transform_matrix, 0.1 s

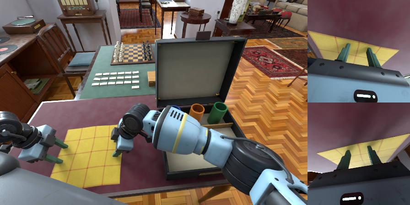R 381 229 817, -18 45 -87, -93 -37 -1, 50. L 302 426 816, 11 -25 -96, 93 37 1, 49. Base. Head 15 46. Camera 184 20 1327, 67 18 -72, 26 -97 0
right matrix: 0.329 -0.928 -0.177 0.381 -0.810 -0.373 0.453 0.229 -0.486 -0.005 -0.874 0.817; gripper: 0.050
left matrix: -0.354 0.928 0.111 0.302 0.894 0.371 -0.252 0.426 -0.275 0.010 -0.961 0.816; gripper: 0.049
base: 0.000 0.000 0.000
head: 0.260 0.802

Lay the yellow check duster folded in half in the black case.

right matrix: 0.329 -0.928 -0.176 0.381 -0.814 -0.373 0.445 0.228 -0.479 -0.003 -0.878 0.811
left matrix: -0.354 0.929 0.110 0.302 0.894 0.371 -0.253 0.426 -0.276 0.009 -0.961 0.812; gripper: 0.050
